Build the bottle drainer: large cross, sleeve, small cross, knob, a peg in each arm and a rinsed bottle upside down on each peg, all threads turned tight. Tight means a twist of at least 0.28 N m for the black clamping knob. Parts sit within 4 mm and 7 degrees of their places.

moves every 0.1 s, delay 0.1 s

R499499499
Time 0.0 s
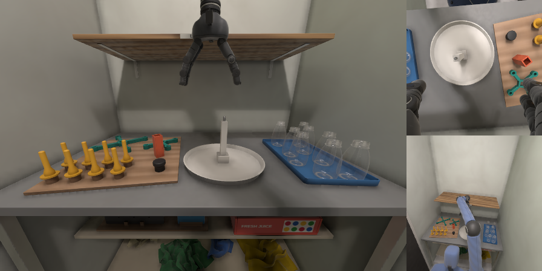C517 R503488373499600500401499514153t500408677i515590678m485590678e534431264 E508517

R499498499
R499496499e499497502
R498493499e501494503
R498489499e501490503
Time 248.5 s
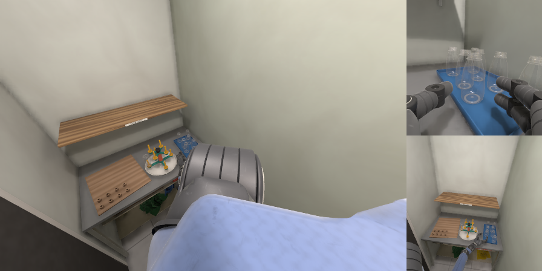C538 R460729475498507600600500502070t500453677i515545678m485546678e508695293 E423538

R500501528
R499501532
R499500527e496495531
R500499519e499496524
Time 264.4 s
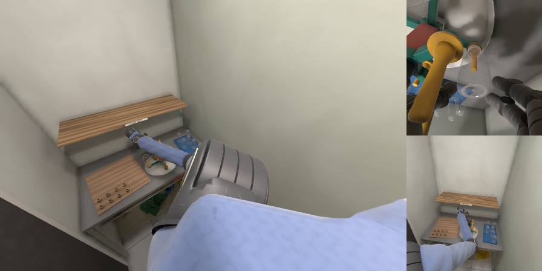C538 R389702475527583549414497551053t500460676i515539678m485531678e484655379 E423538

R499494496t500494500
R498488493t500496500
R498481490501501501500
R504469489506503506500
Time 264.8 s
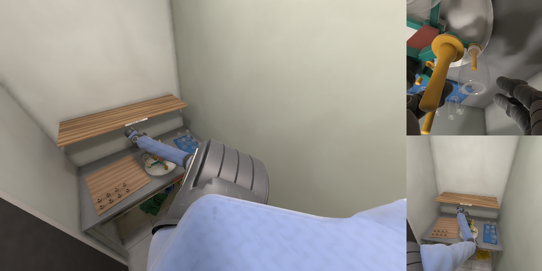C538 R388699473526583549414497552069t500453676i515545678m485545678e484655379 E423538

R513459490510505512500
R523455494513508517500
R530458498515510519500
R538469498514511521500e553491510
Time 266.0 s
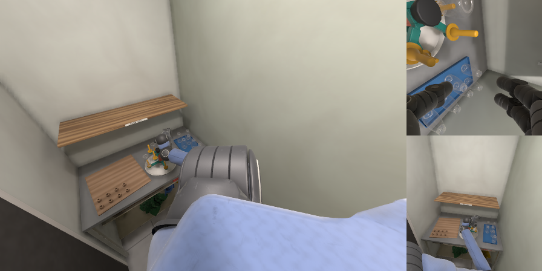C538 R433678466493559580487420558070t500453676i515546678m485545678e543664364 E423538

R552522492507511524500e557508446
R549522492506509524500e551504447
R549525493506508525500e539510435
R550527494506508526500e530513430
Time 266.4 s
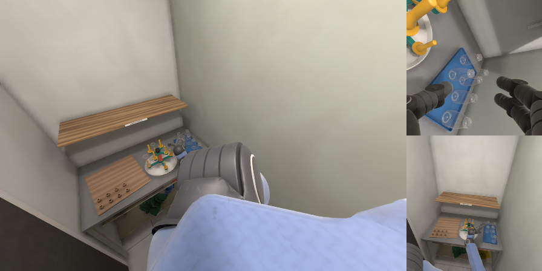C538 R454688463486547587526417549070t500453676i515546678m485545678e566669340 E423538

R552531495506507527500e528508434
R550533496506505528500e525502443
R550536499505504529500e521499451
R548537502504502529500e514498461
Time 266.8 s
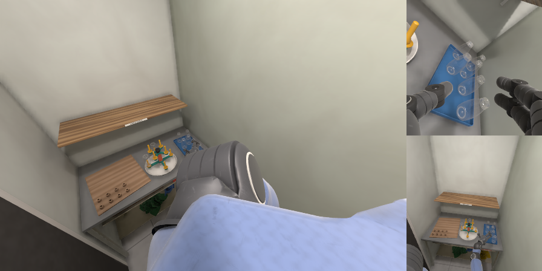C538 R479703463478531593567436537070t500453676i515546678m485545678e579673307 E423538

R545540506503500531500e509499471
R541540510502498532500
R533540518499494531500
R520538527496490529500
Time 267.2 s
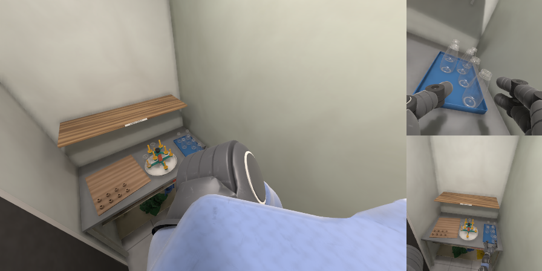C538 R495718466466516593587468537070t500453676i515546678m485545678e581673298 E423538

R513528525495491523500
R513516514496494517500
R510505504498497510500
R504500500
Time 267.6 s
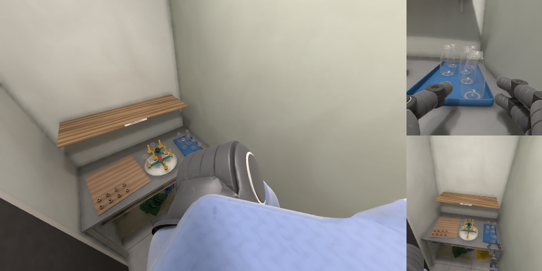C538 R502729474452508587587499549070t500453676i515546678m485546678e578674304 E423538

hold
hold
R499499499500500500500
hold
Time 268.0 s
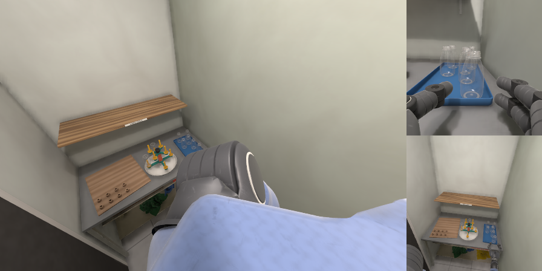C538 R502729474451507587587500549070t500453676i515546678m485545678e578674305 E423538

R498499501
R495498505
R491498511
R486499520e488502524
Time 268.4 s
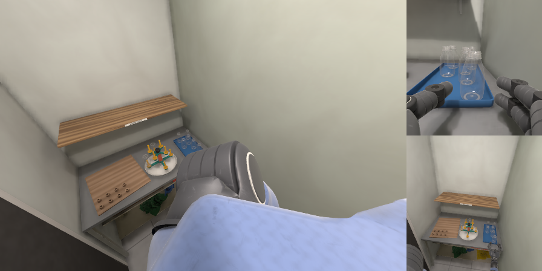C538 R501729476451507587587500549070t500453676i515546678m485545678e577674306 E423538

R483499526e484502530
R484500525e483502528
R487499519
R491499513
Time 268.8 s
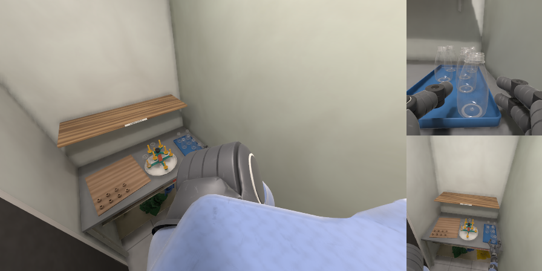C538 R494730486451507587587500549070t500453676i515546678m485545678e571675316 E423538

R494498509
R497498504
R499498501
hold
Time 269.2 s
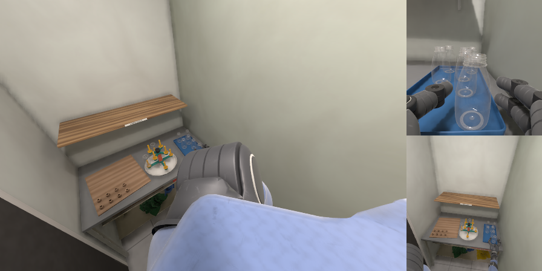C538 R492730490451507587587500549070t500453676i515546678m485545678e568675320 E423538

hold
Rt500505500i500495500m500495500
R499499500
Rt500505500i500495500m500495500
Rt500505500i500494500m500495500
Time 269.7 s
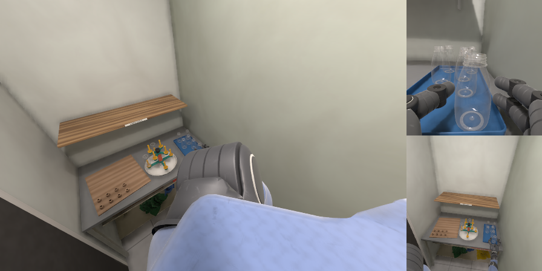C538 R492730491451507587587500549062t500457677i515542678m485542678e568675321 E423538

Rt500505500i500494500m500495500
Rt500505500i500494500m500495500
Rt500505500i500494500m500495500
Rt500499500i500494500m500500499
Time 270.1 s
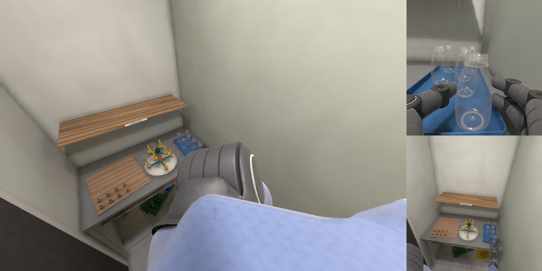C538 R492730491451507587587500549052t500462677i515535679m485538678e568676321 E423538

Rt500499500i500494500
Rt500503499i500499499m500498499
Rt500508499i500498499m500495500
Rt500511498i500496499m500493500
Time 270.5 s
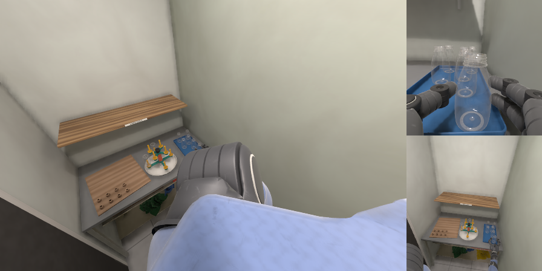C538 R492730491451507587587500549051t500461677i515532678m485537677e568676321 E423538

Rt500511498i500494498m500492499
Ri500493499
Ri500493498
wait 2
R499489497501500499500
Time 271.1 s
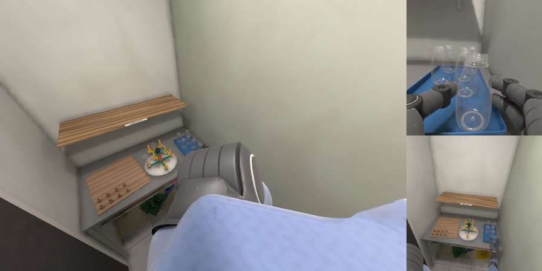C538 R492730491451507587587500549048t500464677i515532678m485537678e568675321 E423538

R497481494503500495500
R486479485510498484500
R474481476518497473500
R467483471523496466500e517488507
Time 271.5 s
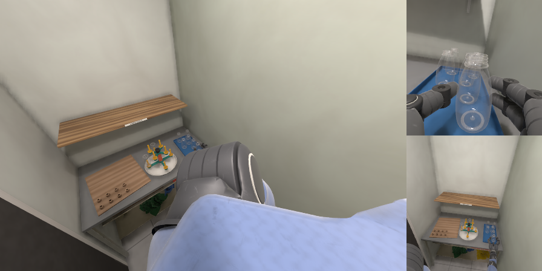C538 R488723486451507587584480549048t500464677i515532678m485537678e572674319 E423538

R465483469524496464500e517486511
R465481469525496464500e515486513
R464480468526496464500e513486515
R464477468526496465500e512485518
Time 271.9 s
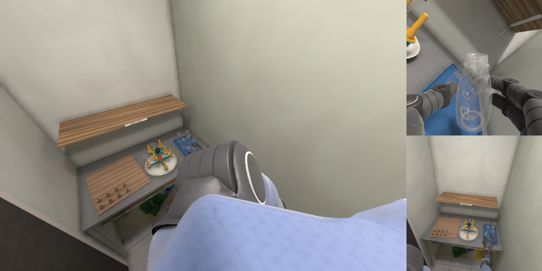C538 R470714471448503585548418532048t500464677i515532678m485537678e582666323 E423538

R464474467526496464500
R464473468526496465500
R464472468527496465500
R463472467528496465500
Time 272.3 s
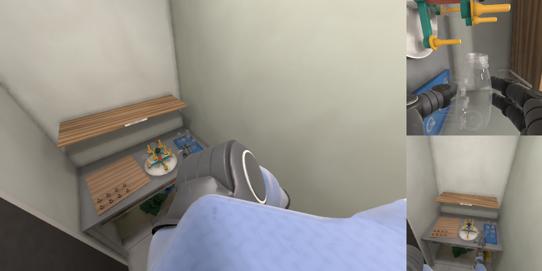C538 R456704459444500583502400501048t500464677i515532678m485537678e586661330 E423538

R462472468528497465500e499486530
R464475470529497466500e495487531
R464479471529497466500e491490529
R465486473529498467500e486494526
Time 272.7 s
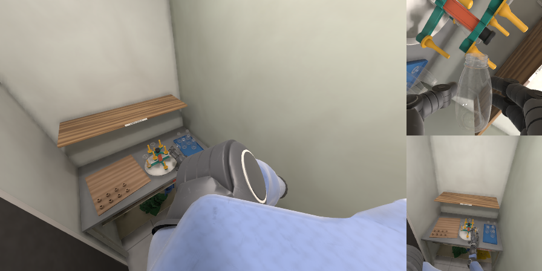C538 R439693445439497579452422460048t500464677i515532678m485537678e586654342 E423538

R466493475530498467500e482498525
R469508481529499469500e477504520
R474519487526500472500
R481514490520500479500
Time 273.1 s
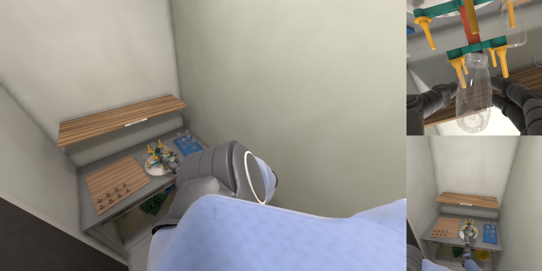C538 R425694436436494576427476436048t500464677i515532678m485537678e579654352 E423538

R488504492512499487500
R495499495505500494500i500495499m500491498
hold
hold
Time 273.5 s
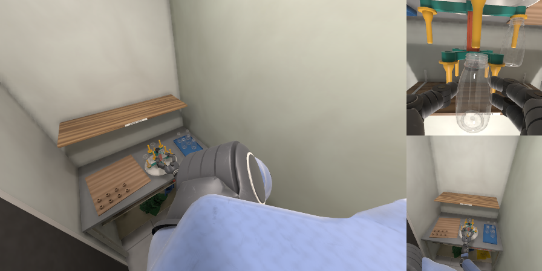C538 R421697434435493575424500435048t500464677i515532678m485536678e574656354 E423538

hold
R499507501
R499517503
R499528502
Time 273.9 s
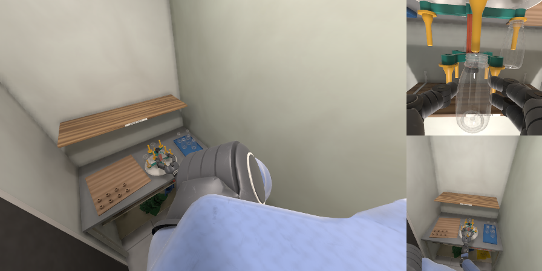C538 R420701435435493575425499434048t500464677i515532678m485536678e572658353 E423538

R500534500
R500528499
R500519499
R500512499
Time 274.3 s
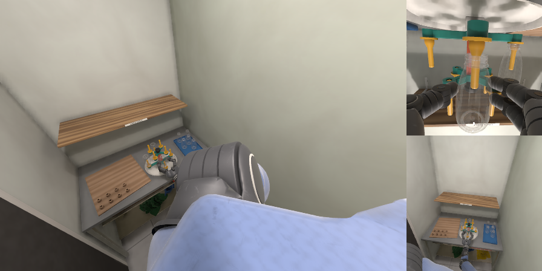C538 R420713435435493575425499434048t500464677i515532678m485536678e567663349 E423538

R501509498
R501504498500500499500
hold
hold
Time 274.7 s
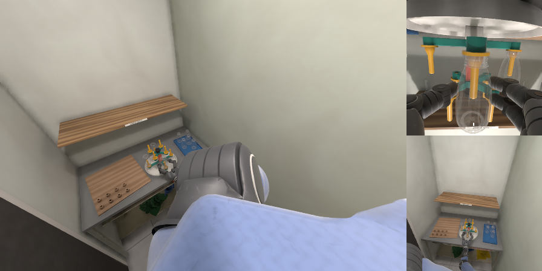C538 R420716435434493575425500434048t500464677i515532678m485536678e566664349 E423538

Rt500507499i500496500m500494499
R500498500t500502500i500499500m500498500
Rt500499500i500501500m500501500
Rt500498500i500502500m500502500
Rt500497500i500503500m500503500
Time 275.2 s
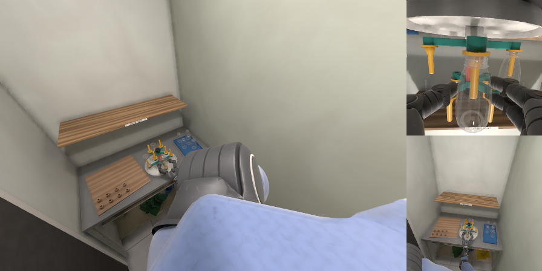C538 R420716435434494575425500434050t500463677i515532678m485537678e566664349 E423538

R501498498t500496500i500504500m500504500
R502499497t500492500i500511500m500508500
R504499495i500510500m500506500
R509499489e507497499
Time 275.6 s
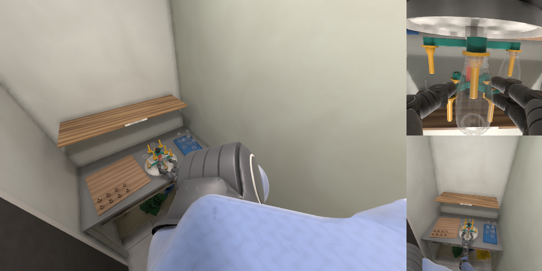C538 R420716434434494575425500434060t500458677i515538678m485542678e567664348 E423538

R515499484499500502500m500501500
R523499484494501508500
R530499487487503515500i500501500
R528499494482504521500
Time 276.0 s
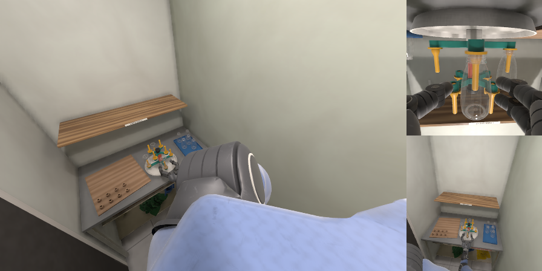C538 R429716428436494577424489436069t500453677i515545678m485545678e575663341 E423538

R523500502480505525500
R520501508479505526500
R519502512479505527500
R518502515481505527500e499509480
